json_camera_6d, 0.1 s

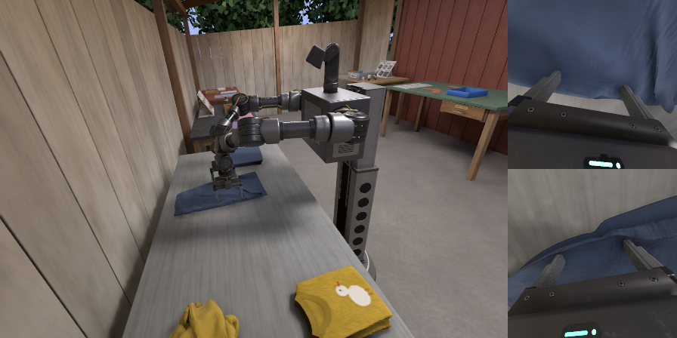R -171 62 1374, 9 89 45, 97 -19 18, 109. L -123 146 1199, 9 89 45, 97 -19 18, 110. Base. Camera 680, -9 -89 -45
{"right": {"position": [-0.171, 0.062, 1.374], "rotation": [-0.247, -0.423, 0.872, 0.965, -0.188, 0.182], "gripper": 0.109}, "left": {"position": [-0.123, 0.146, 1.199], "rotation": [-0.243, -0.417, 0.876, 0.966, -0.186, 0.179], "gripper": 0.110}, "base": [0.000, 0.000, 0.000]}

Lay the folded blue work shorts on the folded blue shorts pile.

{"right": {"position": [-0.171, 0.064, 1.375], "rotation": [-0.246, -0.423, 0.872, 0.965, -0.189, 0.181], "gripper": 0.109}, "left": {"position": [-0.123, 0.150, 1.201], "rotation": [-0.243, -0.417, 0.876, 0.966, -0.186, 0.179], "gripper": 0.110}, "base": [0.000, 0.000, 0.000]}
